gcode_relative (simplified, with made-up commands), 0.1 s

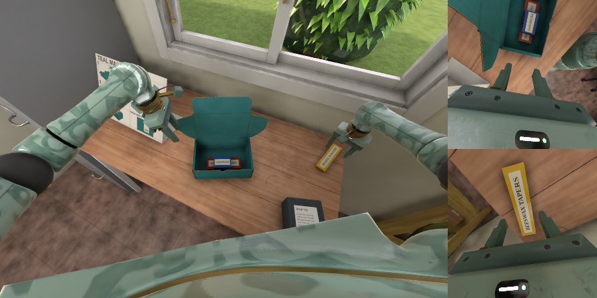R 416 -559 67, 0 0 -100, 82 57 0, 66. L 501 85 219, -8 -30 -95, -99 16 3, 44. Base. Head -10 56. Camera 108 -13 672, 55 -10 -83, -17 -98 0

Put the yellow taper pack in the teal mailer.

T1 G91 G1 X-0.3 Y3.1 Z-4.8
